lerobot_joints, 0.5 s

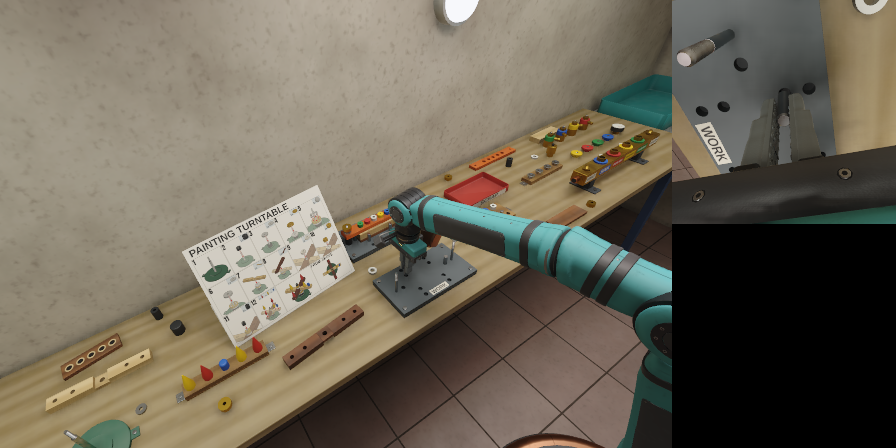R joints -59 9 95 0 76 97, 415 581 59, 0 0 -100, 63 78 0, 11. Base. Camera -304 449 840, 70 33 -64, 35 -93 -11
{"j1.pos": -58.6, "j2.pos": 8.5, "j3.pos": 95.2, "j4.pos": 0.1, "j5.pos": 75.9, "j6.pos": 97.4, "grip.pos": 10, "forward.pos": 0.0, "left.pos": 0.0, "turn_left.pos": 0.0}

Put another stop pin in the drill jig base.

{"j1.pos": -58.5, "j2.pos": 8.9, "j3.pos": 96.7, "j4.pos": 0.1, "j5.pos": 74.0, "j6.pos": 97.2, "grip.pos": 0, "forward.pos": 0.0, "left.pos": 0.0, "turn_left.pos": 0.0}
